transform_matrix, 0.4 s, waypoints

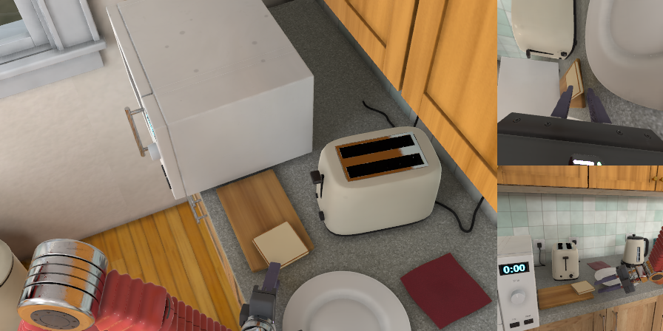R 503 -134 946, 72 55 -43, -34 -25 -90, 36. Camera 134 -594 2110, 36 50 -79, 75 -66 -7
matrix: 0.602 -0.344 0.721 0.503 -0.799 -0.252 0.546 -0.134 -0.006 -0.904 -0.427 0.946; gripper: 0.036

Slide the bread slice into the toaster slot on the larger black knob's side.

matrix: 0.602 -0.344 0.720 0.503 -0.798 -0.254 0.546 -0.134 -0.005 -0.904 -0.428 0.943
